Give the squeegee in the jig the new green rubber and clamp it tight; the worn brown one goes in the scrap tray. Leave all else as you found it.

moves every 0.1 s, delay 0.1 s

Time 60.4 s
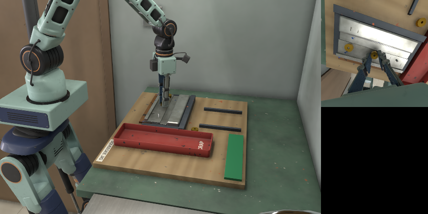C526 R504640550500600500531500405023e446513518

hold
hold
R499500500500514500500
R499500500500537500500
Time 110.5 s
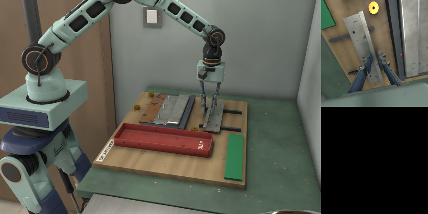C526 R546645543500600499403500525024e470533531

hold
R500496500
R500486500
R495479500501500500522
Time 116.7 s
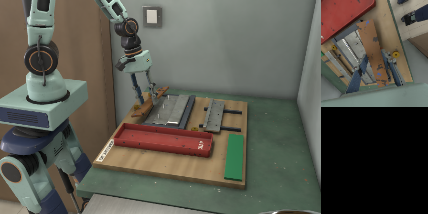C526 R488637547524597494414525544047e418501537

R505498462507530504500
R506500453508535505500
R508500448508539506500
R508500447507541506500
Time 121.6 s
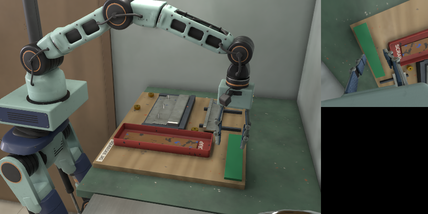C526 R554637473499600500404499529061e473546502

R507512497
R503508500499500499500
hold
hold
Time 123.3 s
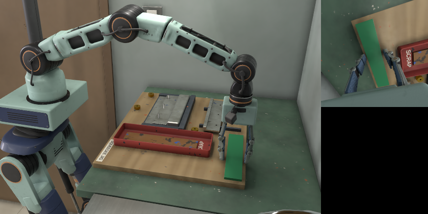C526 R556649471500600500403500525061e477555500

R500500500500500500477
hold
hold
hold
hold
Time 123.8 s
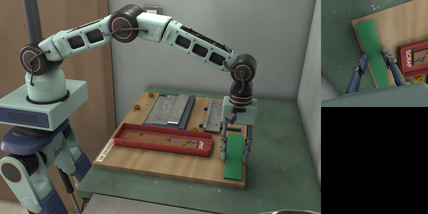C526 R556649471500600500403500525049e477555500

hold
R500499500
R500490500
R500478500
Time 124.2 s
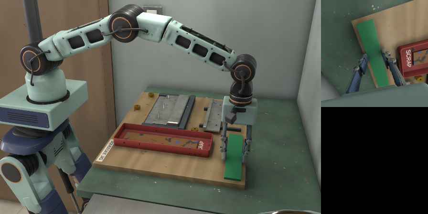C526 R556649471500600500403500525047e477554500

R500469500500500499500
R499468502
R494476507500500499500
R488485513500500498500
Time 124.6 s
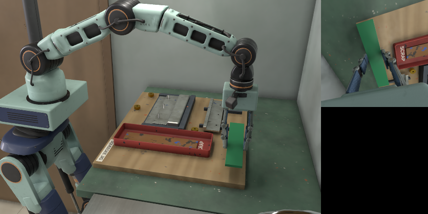C526 R556636472501600499403501525047e475549501

R480493522500500498500
R473497531500500498500
R467500538500500498500
R463500542500500498500
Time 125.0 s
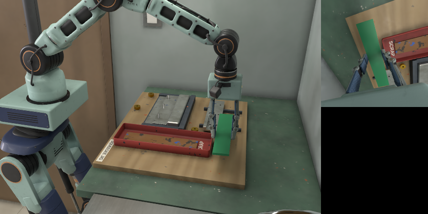C526 R547634483505600499403505525047e466534506

R460500544500500498500
R460500544500500498500
R460500544501500498500
R461501543501500498500
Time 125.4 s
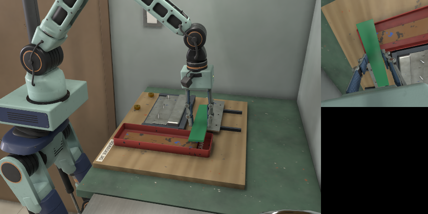C526 R530634502510599498404510525047e452518515

R461501543500500498500
R461500543500499498500
R461500544500499498500
R461500543500500498500
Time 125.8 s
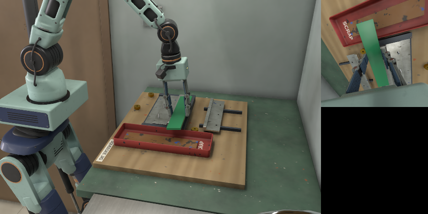C526 R514634522515599498404515524047e439508524

R461500543500500498500
R463500542500500498500
R468501536500500498500
R474502528
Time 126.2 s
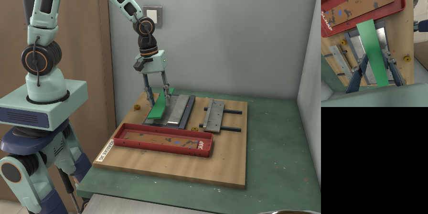C526 R498635541519598497405520524047e426503532

R483505519501500500500
R491509511
R496514505
R499514501500500500500
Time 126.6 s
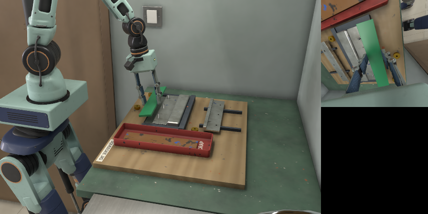C526 R491638548520598497405520524047e422502535

R500509500
hold
hold
hold
hold
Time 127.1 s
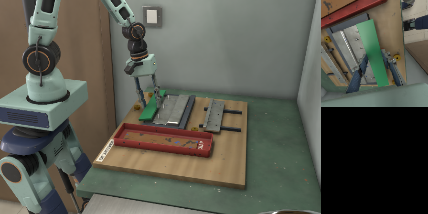C526 R491641548520598497405520524047e425503536

R500502500
R501505500
R501506500
R500505500
R499503499
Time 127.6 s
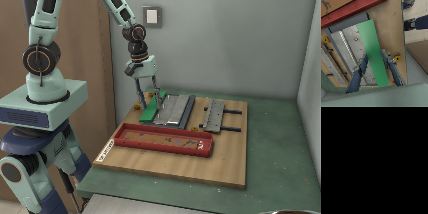C526 R492643548520598497405520524047e427504536

R499501498
R500501498499500500500
R500502500498500500500
R500502500
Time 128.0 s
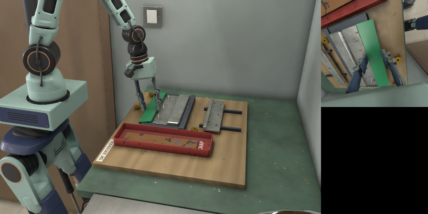C526 R491644548520598497405521524047e428504536

R500501500
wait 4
R499500500
hold
hold
hold
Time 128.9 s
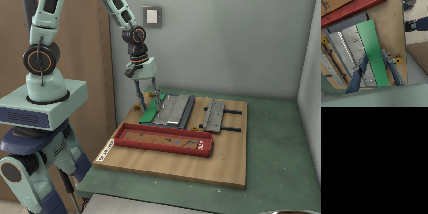C526 R491644548520598495405521523047e429504537

R500501500500500500510
R500501500500500500507
hold
R500500500
R499499500
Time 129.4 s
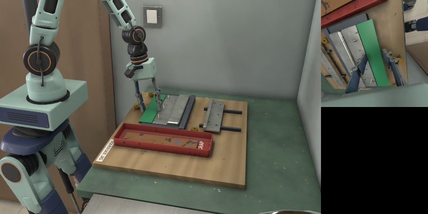C526 R491645548520598495405521523054e429504537

R499497500
R500497500
R503499500
R504500499
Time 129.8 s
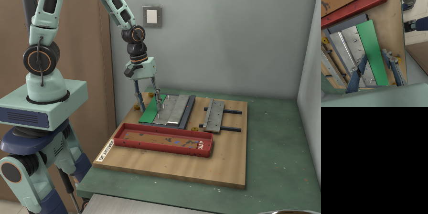C526 R491644548520598495405521524054e428504537

R504500499
hold
R502500500
R500500500
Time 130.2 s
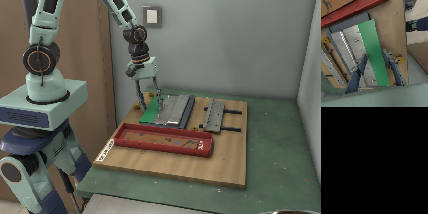C526 R492644547520598495405521523054e429504537

R497499500
R497495500500500502500
R499490500501500506500
R501490500501500506500
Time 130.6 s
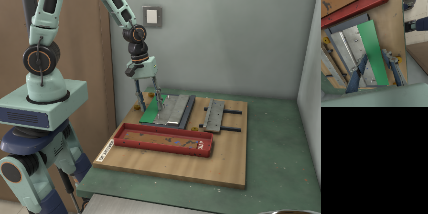C526 R492643547519598495405520523054e428504536

R501495501501500503500
hold
hold
hold
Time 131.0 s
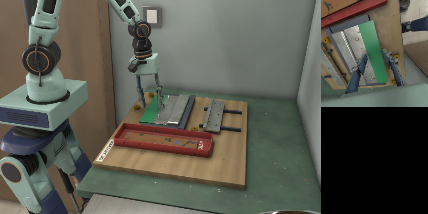C526 R492640548514599497404514524054e428504535

hold
R501493500500500501500
R504487499500500501476
R511489499501500501500
R519494499501500502500
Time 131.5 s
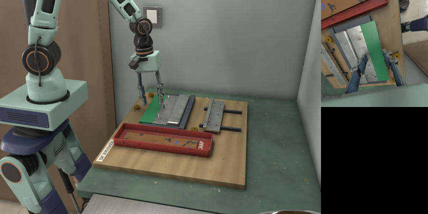C526 R493637547513599497404514524049e426503534

R531498498500500503500
R541500498500500503500
R548501497501500503500e538517500
R552500496501500503500
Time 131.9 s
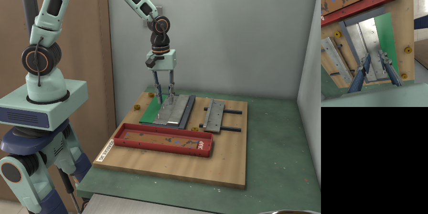C526 R508636546508600498403509524030e436507533

R554500497501500503500
R553501496501500503500
R551500497501500502500
R547500497501500502500
